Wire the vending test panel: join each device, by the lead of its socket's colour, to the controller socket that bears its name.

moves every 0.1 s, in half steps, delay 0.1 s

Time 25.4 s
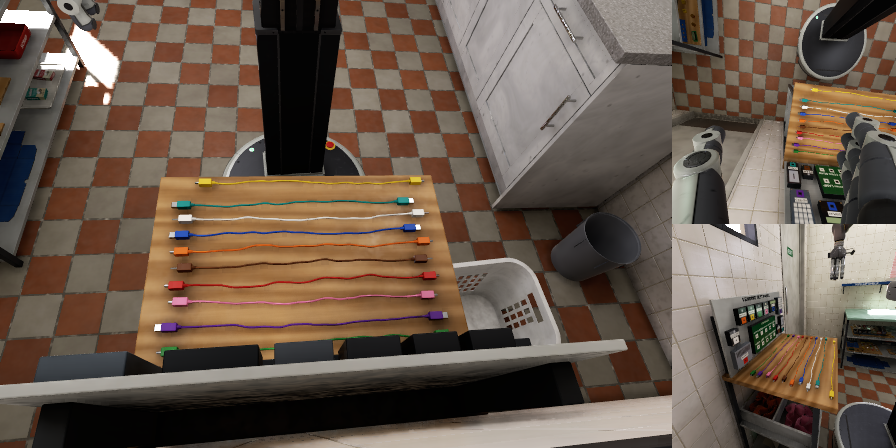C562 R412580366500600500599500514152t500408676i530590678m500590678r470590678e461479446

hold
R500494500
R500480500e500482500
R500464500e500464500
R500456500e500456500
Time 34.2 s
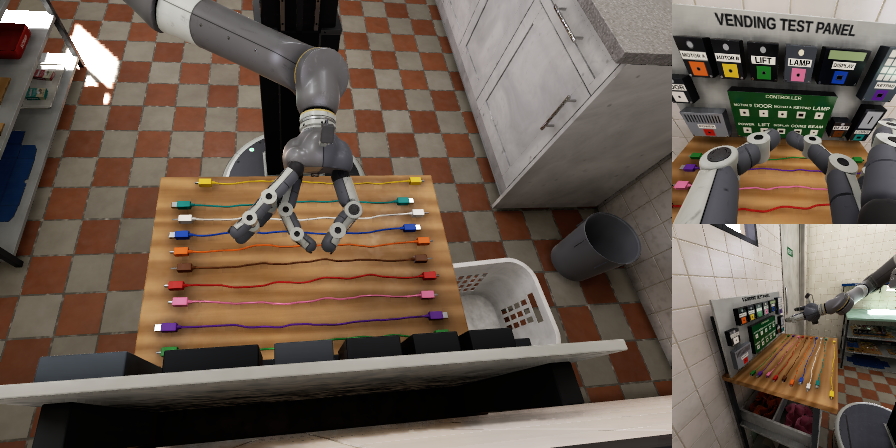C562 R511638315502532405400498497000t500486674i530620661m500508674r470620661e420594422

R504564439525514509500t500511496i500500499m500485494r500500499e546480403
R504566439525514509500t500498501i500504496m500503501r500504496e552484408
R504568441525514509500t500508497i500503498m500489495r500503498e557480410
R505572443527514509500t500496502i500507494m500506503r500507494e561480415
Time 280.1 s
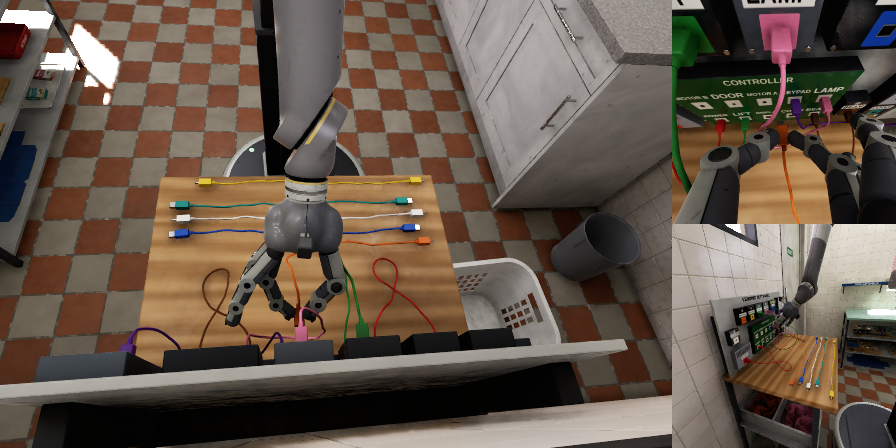C562 R506649293499573432400502504009t500482676i530594676m500515678r470594676e500505371

R517514478500500498500t500518492m500474488
R506510485t500513495i500499500m500482493
R499504492t500510496m500486495r500499501
hold
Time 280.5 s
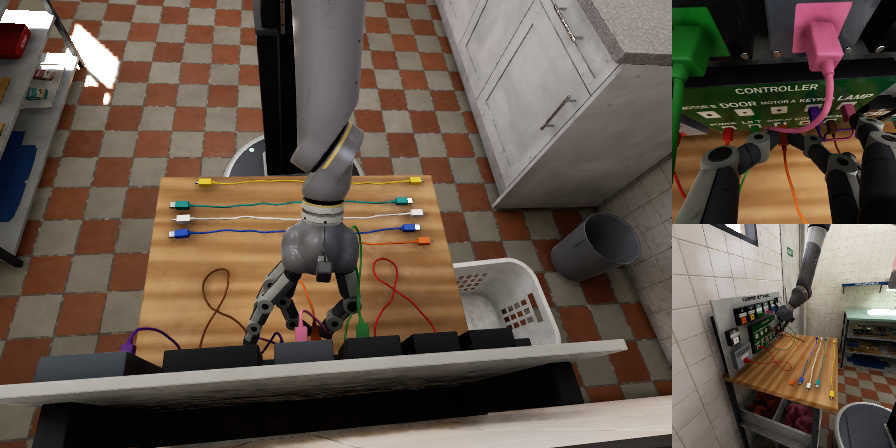C562 R511653288500573432400503504009t500482676i530594676m500515678r470594676e503510369

R500500500i500501500r500500501
Rr500501500
hold
hold
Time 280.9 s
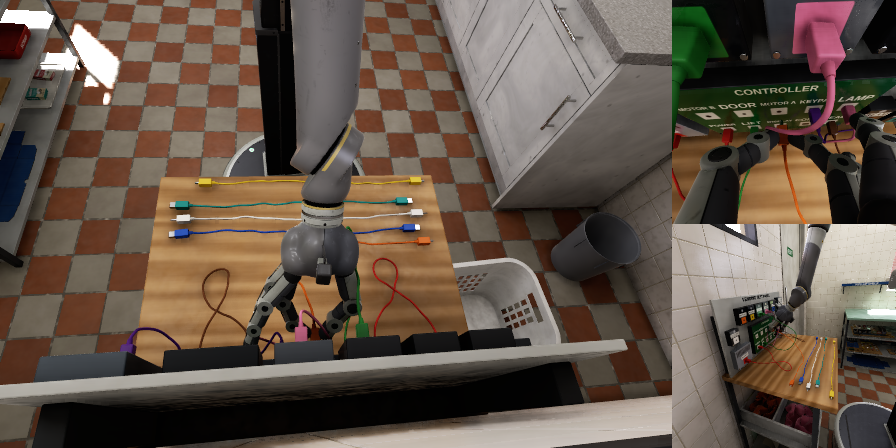C562 R511653287500573432400503504010t500482676i530594676m500515678r470594677e503510368

hold
R503500494498502500500
R506498487498504500500
R506500485e518504498
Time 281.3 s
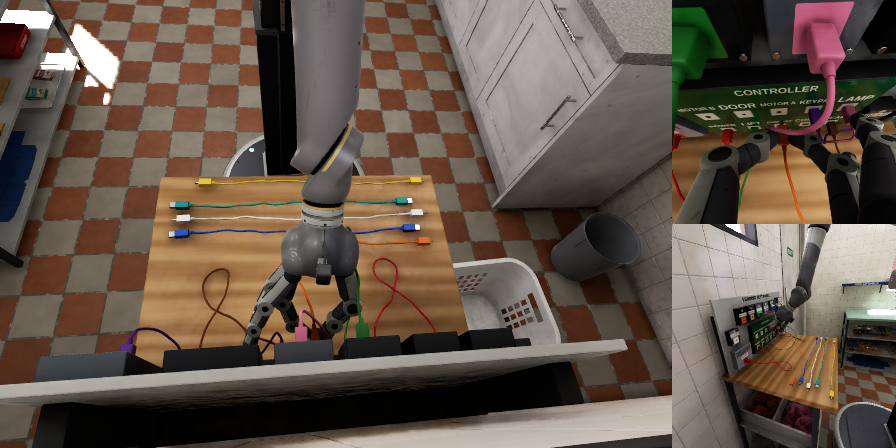C562 R511653286499573431400503505010t500482676i530594676m500515678r470594677e504510368

R504500487e512504498
R502500488e506502499
R498498488e502504498
R499498490e502502498
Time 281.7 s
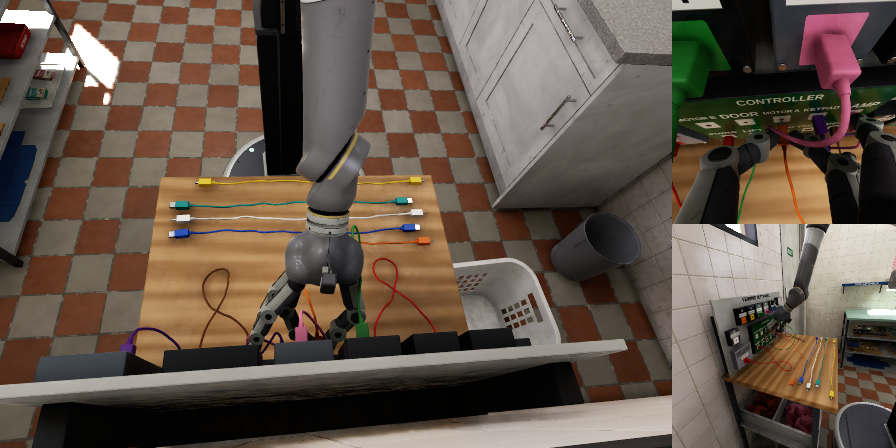C562 R512653283499573431400503506010t500482676i530594676m500515678r470594677e506511368

R500500488t500511496m500484494r500500499
Rt500513495m500481492
Rt500515494m500478490
Rt500516493m500476489
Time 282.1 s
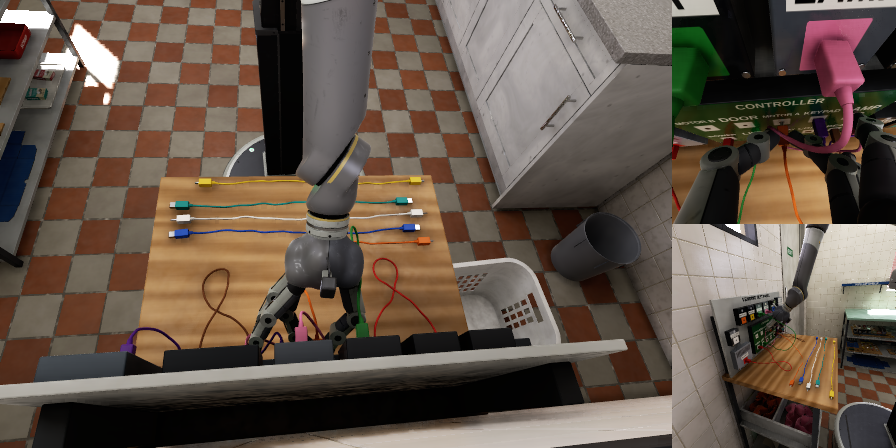C562 R512653282499573432400503506010t500482676i530594676m500515678r470594676e507512367

Rt500518492m500473487
Rt500520491m500471485
R499500490
R500502488
hold
R498500488
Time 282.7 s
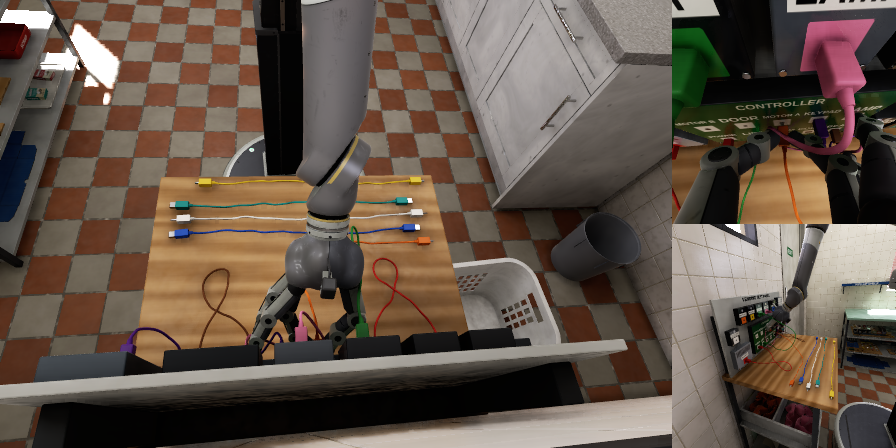C562 R512653282499573432400503506009t500483675i530594676m500515678r470594676e507512367

hold
hold
hold
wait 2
R500502486
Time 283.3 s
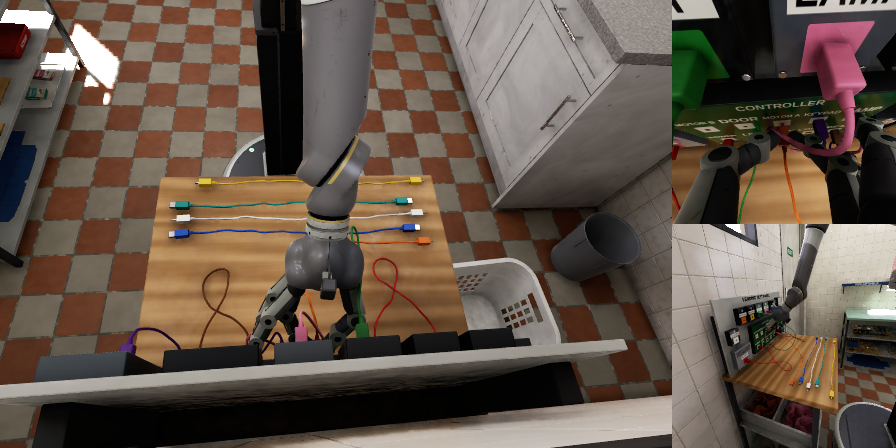C562 R512653282499573432400503505009t500483675i530594676m500515678r470594676e507512367

R499502480
R499502478
R499502478
hold
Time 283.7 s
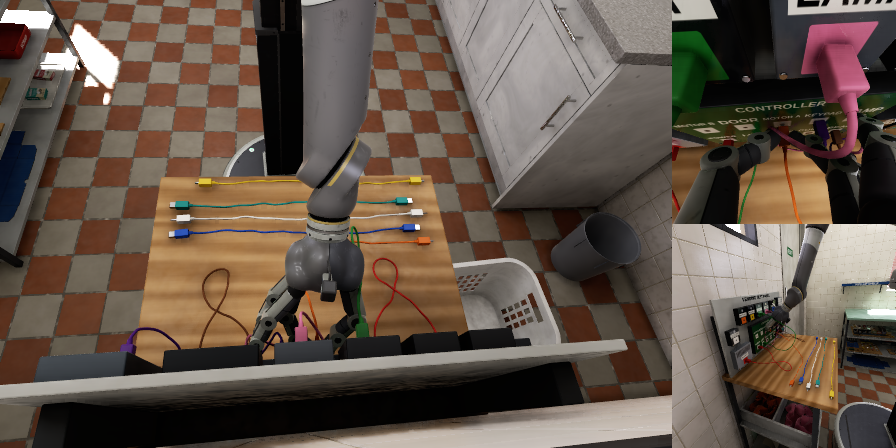C562 R512653281499573432400503506009t500483675i530594676m500515677r470594676e507512367

hold
R500500488t500527487i500502499m500458476r500502499
R499500494t500532483m500452469
R499500496t500524488i500509495m500463479r500509496
Rt500506497i500517491m500486494r500520489
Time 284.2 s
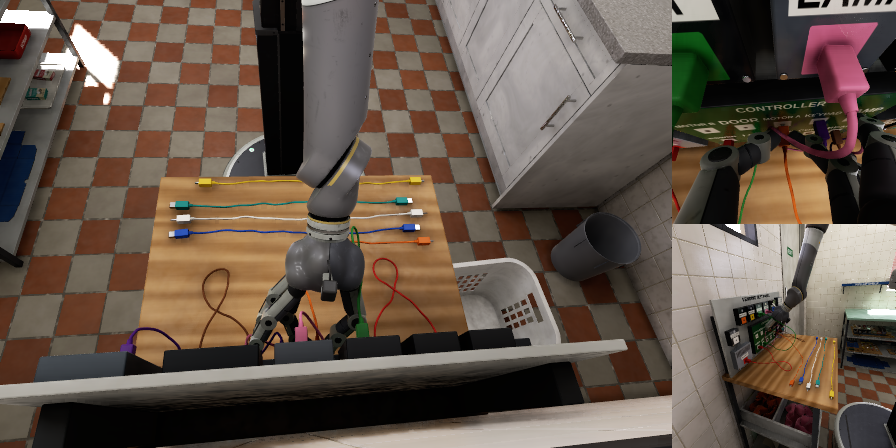C562 R513653282499573432400503506008t500483675i530595676m500515677r470595676e507512367

R499500494500500500500t500494500i500522487m500505500r500523486
Rt500492501i500519487m500507501r500519487
Rt500492501i500513490m500508501r500513490
Rt500493501i500508493r500508494
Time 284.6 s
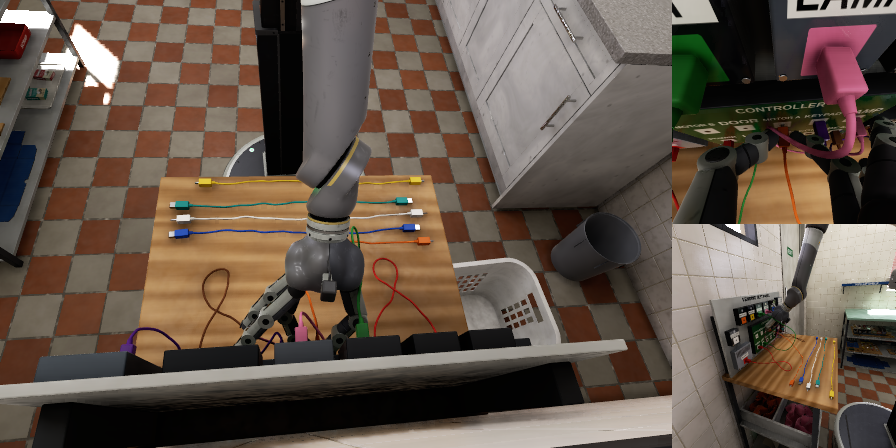C562 R512653281499573432400504506015t500480675i530616664m500518677r470617663e507512367

Rm500502500
R500502502t500496501
R497510506501500504500m500499500
R494516513501498508500
